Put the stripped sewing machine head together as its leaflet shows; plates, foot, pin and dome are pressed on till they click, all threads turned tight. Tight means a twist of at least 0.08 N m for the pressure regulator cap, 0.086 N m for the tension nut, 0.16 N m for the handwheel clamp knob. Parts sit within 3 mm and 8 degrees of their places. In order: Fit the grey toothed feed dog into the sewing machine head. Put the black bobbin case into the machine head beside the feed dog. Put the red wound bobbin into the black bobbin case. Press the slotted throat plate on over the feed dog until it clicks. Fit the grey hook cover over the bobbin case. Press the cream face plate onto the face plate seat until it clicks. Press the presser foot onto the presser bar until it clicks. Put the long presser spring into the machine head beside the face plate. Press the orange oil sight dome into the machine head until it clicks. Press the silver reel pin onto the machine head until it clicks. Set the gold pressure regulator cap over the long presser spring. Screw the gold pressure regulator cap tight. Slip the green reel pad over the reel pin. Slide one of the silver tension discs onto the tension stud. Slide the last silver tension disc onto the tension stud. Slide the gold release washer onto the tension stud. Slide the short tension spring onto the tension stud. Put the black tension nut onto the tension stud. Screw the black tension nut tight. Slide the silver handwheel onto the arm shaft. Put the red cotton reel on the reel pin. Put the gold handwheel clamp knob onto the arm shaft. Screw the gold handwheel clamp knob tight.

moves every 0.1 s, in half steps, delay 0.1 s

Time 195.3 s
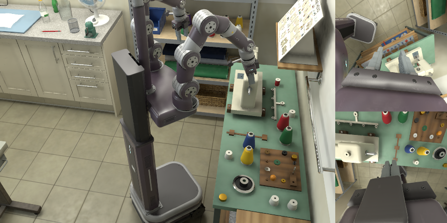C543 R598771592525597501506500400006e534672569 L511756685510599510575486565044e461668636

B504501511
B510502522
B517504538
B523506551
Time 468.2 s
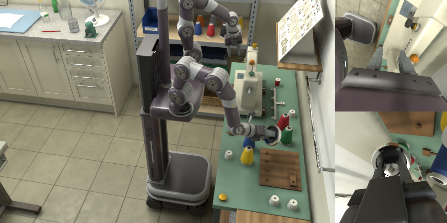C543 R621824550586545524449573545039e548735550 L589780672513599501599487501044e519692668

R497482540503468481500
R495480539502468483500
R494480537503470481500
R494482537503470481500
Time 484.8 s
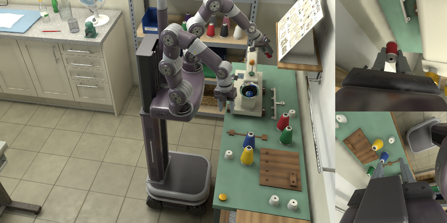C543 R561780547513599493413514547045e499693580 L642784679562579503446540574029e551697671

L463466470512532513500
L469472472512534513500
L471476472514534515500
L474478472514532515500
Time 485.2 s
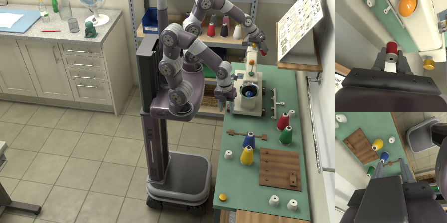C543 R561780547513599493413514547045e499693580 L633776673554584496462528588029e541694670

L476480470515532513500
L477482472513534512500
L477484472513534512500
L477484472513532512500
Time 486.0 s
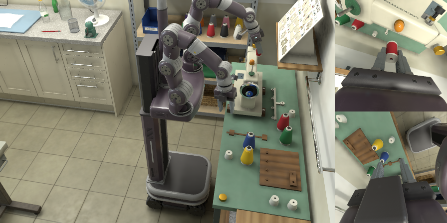C543 R561780547513599493413515547045e499693580 L622769660534594494508503600029e537692668

L489492488506514505500
L493494493504508504500
L496496496503506503500
L497498497
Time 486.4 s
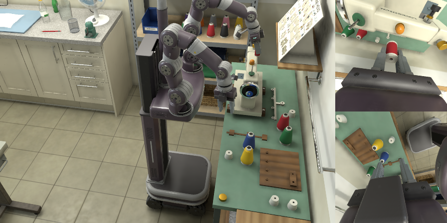C543 R561780547513599493413515547045e499693580 L620767657530595495518499598029e537692667

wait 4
L500500500
hold
L500500503
hold
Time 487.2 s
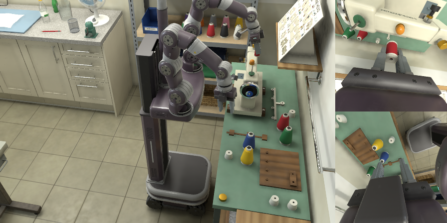C543 R561780547513599493413514547045e499693580 L620767657529595495519499598029e537692667

hold
hold
R500494500 L499494499
R500480500e500482500 L499480499e497482500
R499464501e500462500 L500464500e500464500
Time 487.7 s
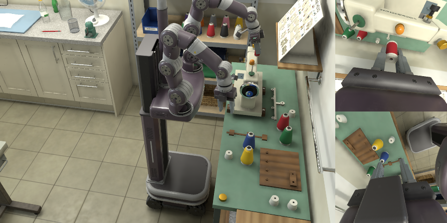C543 R561779547513599493413514547045e499692581 L620767657529595495518499598029e537691668

R499456501e500454500 L499456501e500454500
R499456501e500456500 L497456500e497456500
R497464500e501460499 L499464499e500462500
R499480499e501476499 L500478500e500476500
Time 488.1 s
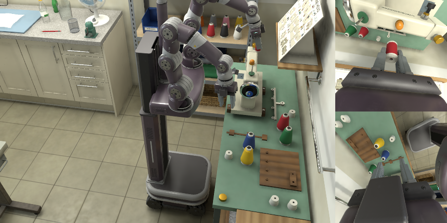C543 R561770547513599493413515547045e499682581 L620757657530595495518499598029e537681667

hold
hold
hold
hold
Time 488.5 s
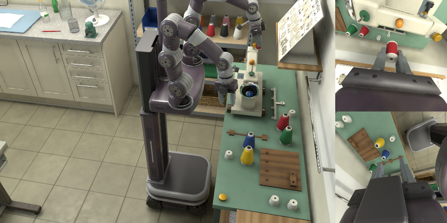C543 R561768547513599493413514547045e499681580 L620756657529595495518499598029e537681667

L499498499
L494500489500504500500
L487500475500508500500
L479498452500516503500
L473498431502524504500
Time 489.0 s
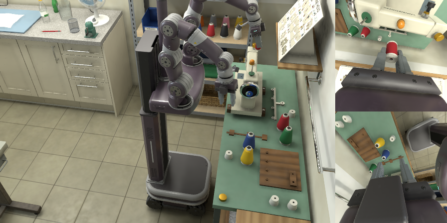C543 R561768547513599493413514547045e499681580 L619756653529596494523499597029e536680667

L468500421502526504500
L467502425499526504500
L472500441499522504500
L481500459499514504500
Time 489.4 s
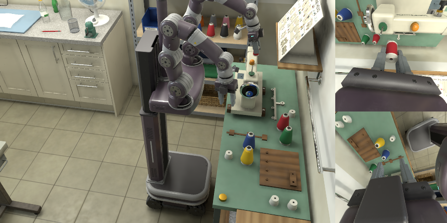C543 R561768547513599493413514547045e499681580 L612756637525596491541498591029e535680665

L487500475497508503500
L494500486499506501500
L495500493
hold
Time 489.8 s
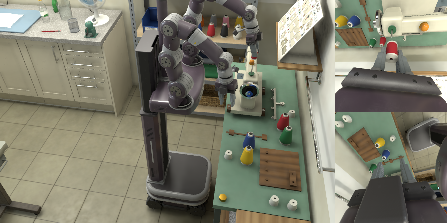C543 R561768547513599493413514547045e499681580 L610756632523597489546499589029e536680665

hold
hold
hold
L499508501
L499520501
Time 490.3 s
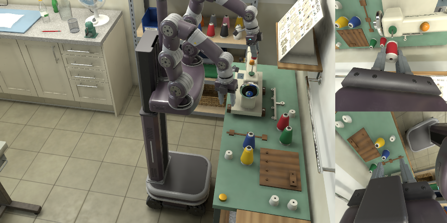C543 R561768547513599493413514547045e499681580 L610757632523597489546499589029e536681665

L499534499
L499542499
L497536500
L499524501
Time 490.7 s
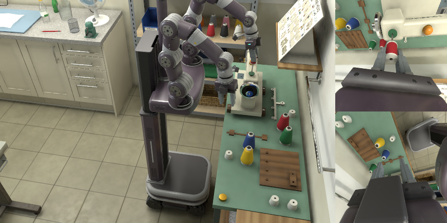C543 R561768547513599493413514547045e499681580 L610765632523597489546499589029e538681664

L499516501
L499510501
hold
hold
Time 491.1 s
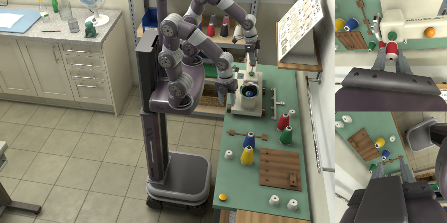C543 R561768547513599493413514547045e499681580 L610768632523597489546499589029e539682663

hold
L500510500
L500524500
L499532501
L497536500
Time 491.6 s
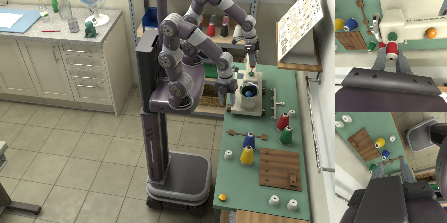C543 R561768547513599493413514547045e499681580 L610772632523597489546499589029e541682662

L499536501
L499532501
L499522501
L497514500
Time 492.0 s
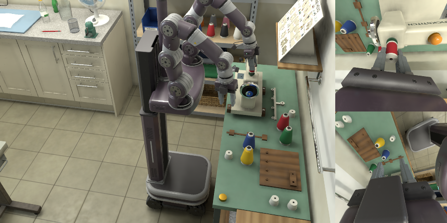C543 R561768547513599493413514547045e499681580 L610779632523597489546499589029e544683661

hold
hold
L500498500
hold
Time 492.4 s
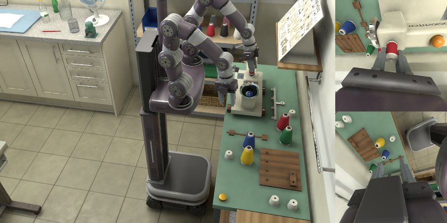C543 R561768547513599493413514547045e499681580 L610781632523597489546499589029e545684661

R500500500500502500500 L499498501500500500510
R498508493 L499500501500500500509
R499520483500504503505 L499498501
R499538465502508504500e545490476 L500488500e499502501
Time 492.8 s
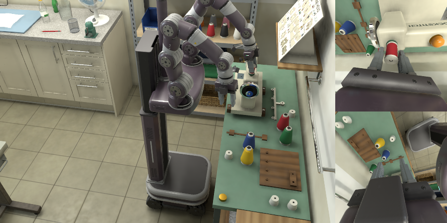C543 R561769546512599493413514548045e500681580 L610781632523597489546499589038e545684661

R501556448502512504503 L500474500500500500505e488494505
R500568436500514506500 L500456500
R497574431500516506504 L496442504500498500500
R494578428502516504500 L481446534500490506500
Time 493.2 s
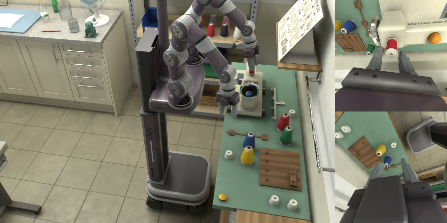C543 R561781536508599494417510555053e513680572 L610775632523597489546499589043e542682662

R493578430502514504504 L466458566504482511500
R492576431500514503500 L455470583505476512500
R492576431500516503504 L453478589505474512500
R492578431500514503500 L452490591505472512500
